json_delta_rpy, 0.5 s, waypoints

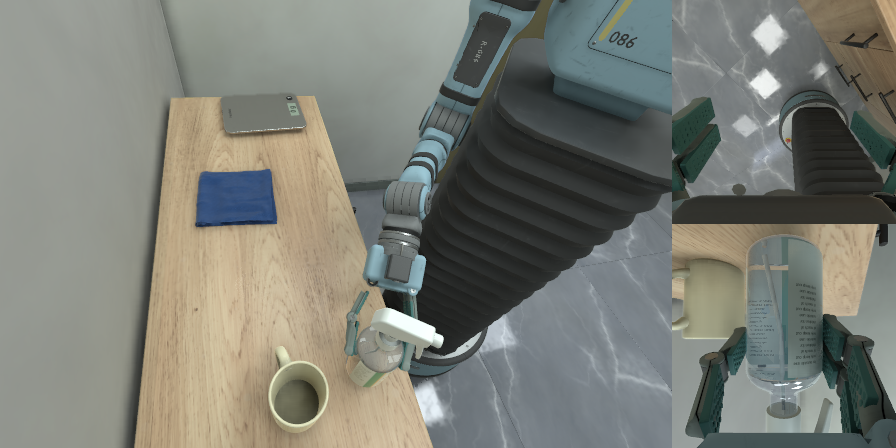R 533 -162 899, 87 23 -44, -26 97 0, 65. L 553 212 1004, 0 0 -100, 0 -100 0, 120. Camera 716 -206 1374, -59 -18 -79, -44 89 13

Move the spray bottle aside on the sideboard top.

{"right": {"position": {"x": 0.0, "y": 5.5, "z": -19.4}, "rotation": {"roll": 0.1, "pitch": -0.2, "yaw": 0.6}, "grip": 0.51}, "left": {"position": {"x": -1.0, "y": -0.2, "z": 0.5}}}
